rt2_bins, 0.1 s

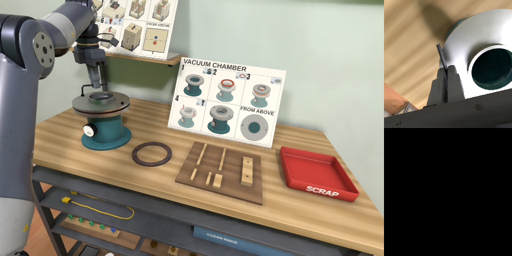R 626 71 179, 2 -3 -100, -59 -81 1, 4. Base. Camera -45 -267 405, 88 -2 -48, 2 -100 8

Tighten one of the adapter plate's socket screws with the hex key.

0 125 126 129 123 123 108 255 128 128 128
